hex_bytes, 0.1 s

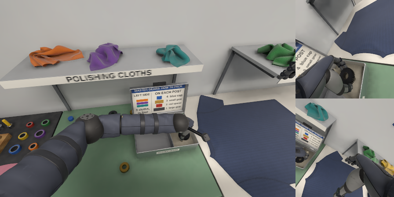R 435 230 295, 0 100 0, 0 0 100, 96, tips 15 -12 123, 21 106 124, 4 106 125, -13 107 122, -28 104 102. L 190 587 363, 1 100 0, -59 0 -81, 50, tips 15 -13 125, 24 -78 125, 6 -79 126, -10 -43 56, -22 -41 51. Head 0 43. Camera 678, 0 68 73, 100 0 0

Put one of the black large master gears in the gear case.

8008008008008008000008008008008008008008008008008008008008008008007F97FB81F800800800A32800800800800800800800800800800800800800800800800800
